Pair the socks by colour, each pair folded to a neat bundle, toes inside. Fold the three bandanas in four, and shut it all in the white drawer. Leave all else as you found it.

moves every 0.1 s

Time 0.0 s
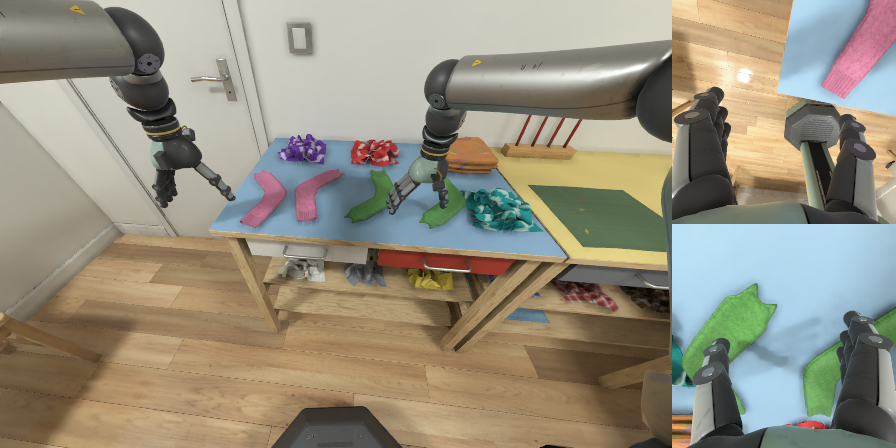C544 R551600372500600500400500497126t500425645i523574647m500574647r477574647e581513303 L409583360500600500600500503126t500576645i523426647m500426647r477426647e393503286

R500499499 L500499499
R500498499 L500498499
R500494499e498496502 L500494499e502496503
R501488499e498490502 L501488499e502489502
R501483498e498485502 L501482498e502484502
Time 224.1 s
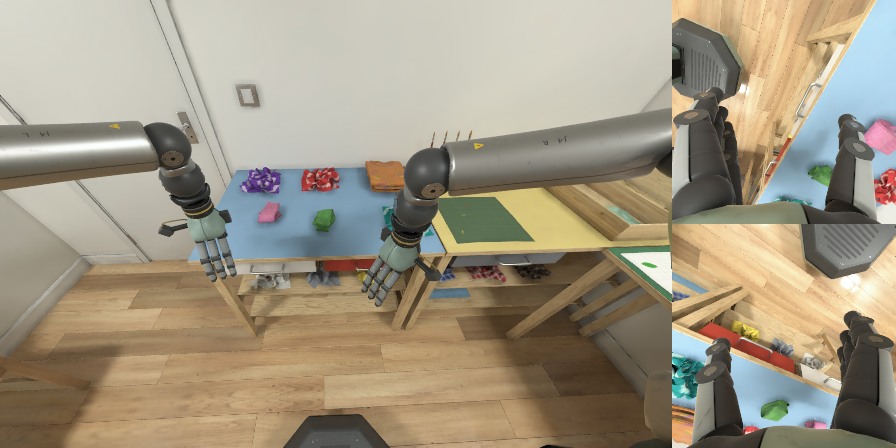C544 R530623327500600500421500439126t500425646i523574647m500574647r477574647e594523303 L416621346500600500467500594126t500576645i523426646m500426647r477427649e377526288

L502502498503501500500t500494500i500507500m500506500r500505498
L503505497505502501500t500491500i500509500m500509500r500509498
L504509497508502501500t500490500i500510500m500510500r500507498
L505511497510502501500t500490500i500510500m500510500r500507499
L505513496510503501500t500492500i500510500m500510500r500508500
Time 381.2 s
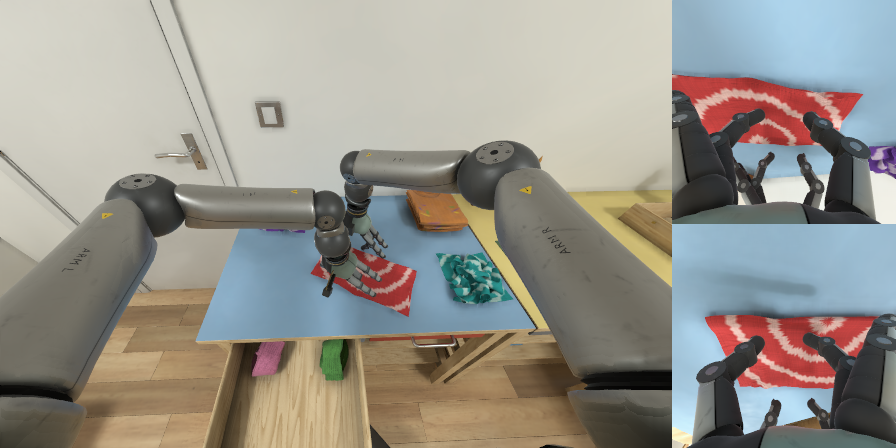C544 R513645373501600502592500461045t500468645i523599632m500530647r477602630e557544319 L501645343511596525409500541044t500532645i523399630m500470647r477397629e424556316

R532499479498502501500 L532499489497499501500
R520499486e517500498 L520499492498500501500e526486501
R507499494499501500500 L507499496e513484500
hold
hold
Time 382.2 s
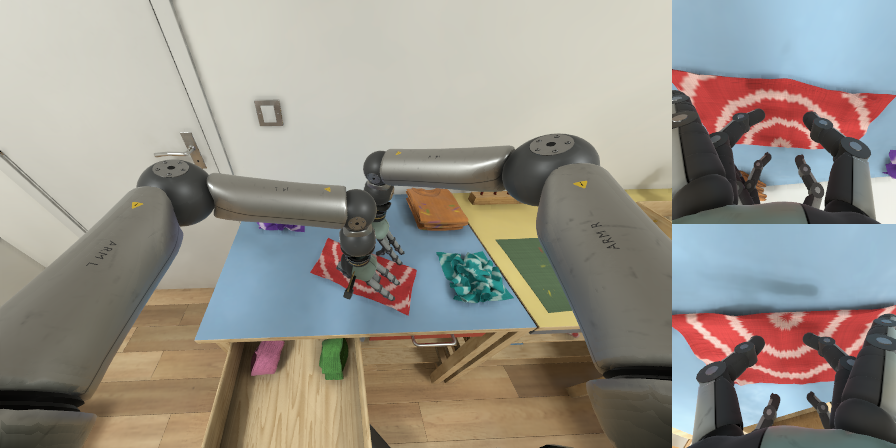C544 R521643368500600500591500459045t500468645i523599632m500530647r477602630e568542317 L510643340510597521409500541044t500532645i523399630m500470647r477397629e434551316

hold
hold
hold
R500502499 L499502499
R500505498 L499505499
R500509498 L499508500
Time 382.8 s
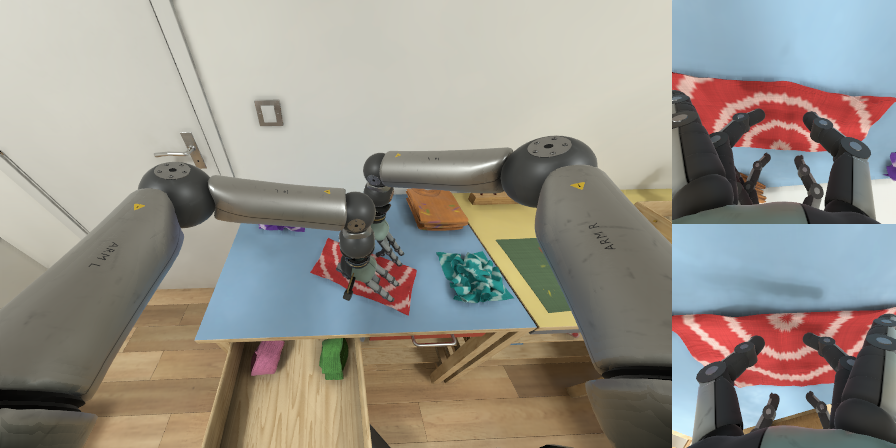C544 R522645367500600500591500459045t500468645i523599632m500530647r477602630e568543317 L510645340510597521409500541044t500532645i523399630m500470647r477397629e434552316

R499511498 L499510500
R499511498 L499511500501499500500e501504501
R499511498 L500511499
R499509498 L500509499
R499507498500499500500 L499507499
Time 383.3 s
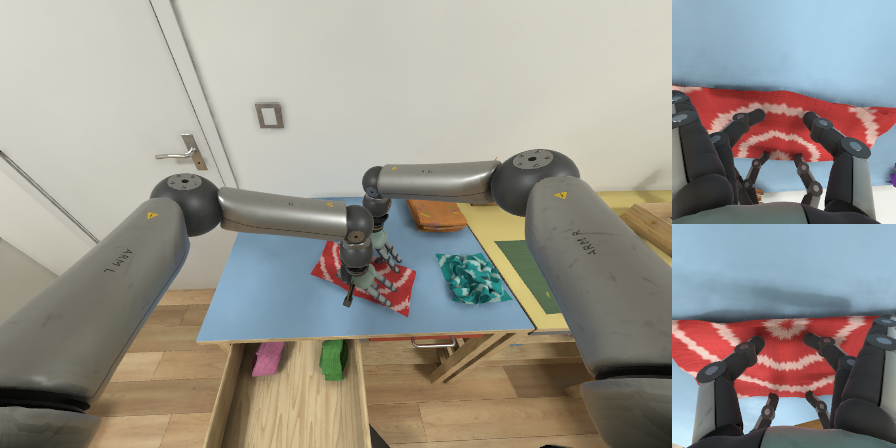C544 R521653367500600500591500459045t500468645i523599632m500530647r477602630e567548318 L510653341509597522408500540044t500532645i523399630m500470647r477397629e435557316

R499502499 L499503500
hold
hold
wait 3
R499499499 L499498499
hold
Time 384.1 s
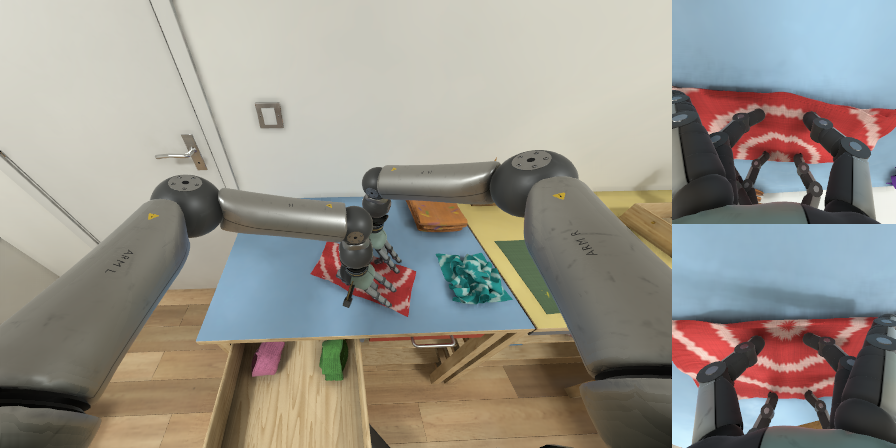C544 R521654367500600500591500460045t500468645i523599632m500530647r477602630e567548318 L510654341509597522408500540044t500532645i523399630m500470647r477397629e435557316

hold
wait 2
R499501499 L500501500
R499502499 L500502500
R500503499 L499502500
R500502499 L499501499
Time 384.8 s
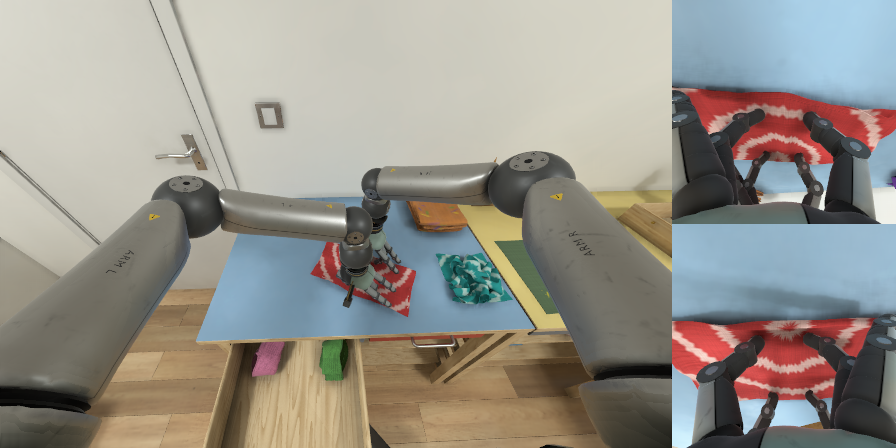C544 R521655367500600500591500460045t500468645i523599632m500530646r477602630e566549318 L510655341509597522408500540044t500532645i523399630m500470647r477397629e435558316

R500502499 L500502499
L500502500
R500503499 L499502500
Rt500501500 L499503500
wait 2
Rt500503500i500504497m500497500 Lt500496500i500499499m500503500
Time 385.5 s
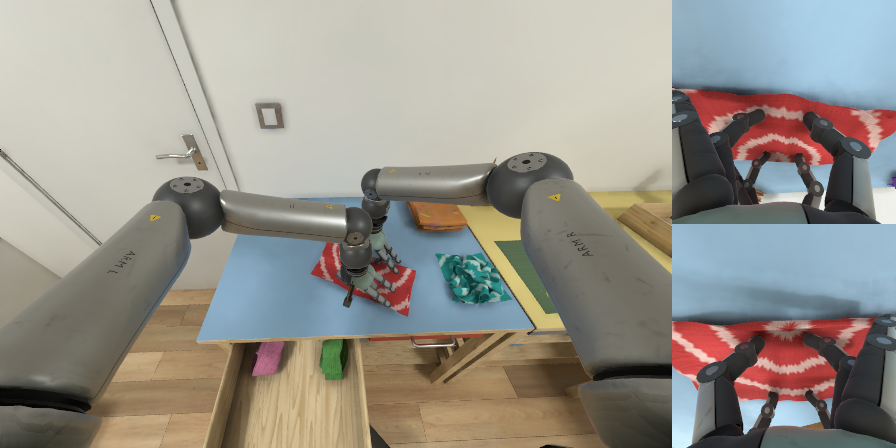C544 R521655368500600500591500460045t500468645i523599632m500530646r477602630e566549319 L510655342510597523408500540044t500532645i523399630m500470646r477397629e435558317

R500502499t500505500m500496500 L499502500t500495500m500504500
hold
Rt500505500m500496500 Lt500495500m500504500
Rt500505500m500496501 Lt500495500m500504500
Rt500505500 Lt500495500m500504500
Rt500505500m500496500 Lt500495500m500504501
